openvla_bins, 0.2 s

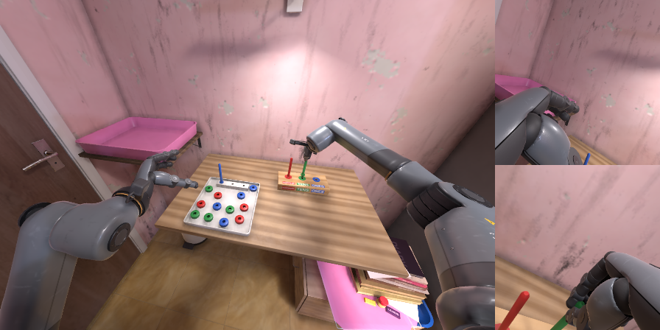R 283 -39 793, 3 66 75, 39 -70 60, 0, tips 17 36 123, 24 52 125, 6 54 125, -14 43 56. L -178 12 452, 59 -6 81, 63 66 -41, 96, tips 17 13 122, 29 -106 124, 6 -107 125, -18 -107 121. Camera 603, 0 -82 -58

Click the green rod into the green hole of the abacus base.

129 131 133 128 128 128 0 128 128 128 128 128 128 128 128 128 128 128 128 128 128 128 128 128 128 255 128 128 128 128 128 128 128 128 128 128 128 128
